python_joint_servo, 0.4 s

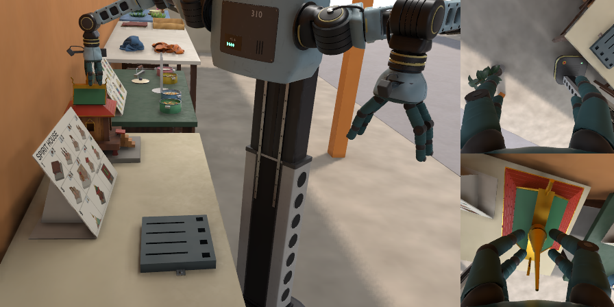R joints 68 114 -102 70 112 -64 64, 144 -727 1045, 0 1 -100, -42 -91 0, 35, tips 18 -26 131, 19 26 131, -19 26 131, -19 -26 131. L joints 56 116 -53 114 -75 89 -87, 303 504 1216, 0 0 -100, 0 -100 0, 112, tips 19 66 131, 19 -66 131, -19 -66 131, -19 66 131. Torso joints 875. Base. Camera 1070 760 1500, -70 -58 -40, -66 75 6
right.servo_j([1.178, 1.992, -1.773, 1.220, 1.948, -1.118, 1.125])
right.gripper.move(0.035)
right.move_thumb(0.018, -0.026, 0.131)
right.move_index(0.019, 0.026, 0.131)
right.move_middle(-0.019, 0.026, 0.131)
right.move_ring(-0.019, -0.026, 0.131)
left.servo_j([0.970, 2.024, -0.921, 1.990, -1.302, 1.557, -1.523])
left.gripper.move(0.112)
left.move_thumb(0.019, 0.066, 0.131)
left.move_index(0.019, -0.066, 0.131)
left.move_middle(-0.019, -0.066, 0.131)
left.move_ring(-0.019, 0.066, 0.131)
torso.move(0.875)
base.move(0.000, 0.000, 0.000)

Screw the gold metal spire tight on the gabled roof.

right.servo_j([1.277, 1.932, -1.823, 1.086, 1.930, -1.168, -0.022])
